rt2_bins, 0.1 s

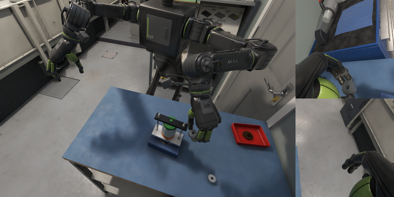R 619 -103 270, -1 0 -100, 92 -40 -1, 75, tips 15 2 125, 24 92 126, 6 91 126, -10 40 66, -22 39 59. L 538 420 212, 0 1 -100, -63 -78 -1, 23, tips 15 -26 124, 24 -65 125, 6 -64 126, -10 -43 56, -22 -42 51. Base. Camera 828 417 639, -57 -37 -74, -56 83 2

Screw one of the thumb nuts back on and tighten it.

0 128 128 128 128 128 128 56 128 128 128 128 128 128 128 128 128 128 128 128 128 128 128 127 112 135 128 128 154 233 128 128 128 128 128 128 128 128 128 128 128 128 128 128 128 128 128 128
